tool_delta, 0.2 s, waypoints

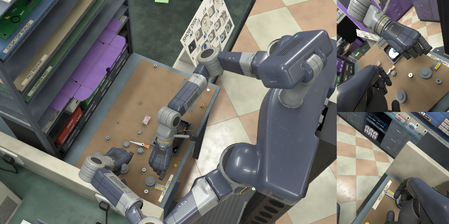R 27 1420 524, 8 100 -5, -33 -3 -94, 17, tips 17 25 106, 17 70 108, 7 43 74, -10 40 66, -21 39 60. L -135 1375 513, 0 100 0, -58 0 -82, 21, tips 17 -21 107, 17 -72 108, 6 -44 74, -10 -41 66, -22 -39 59. Base. Camera 2359, 2 88 48, 100 -3 0

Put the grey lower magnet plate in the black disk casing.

R496545506502492497501t500499500i500499500m500500499r500500500l500500500 L500500500500500500501t500499500i500500500m500500500r500500500l500500500 B500500500
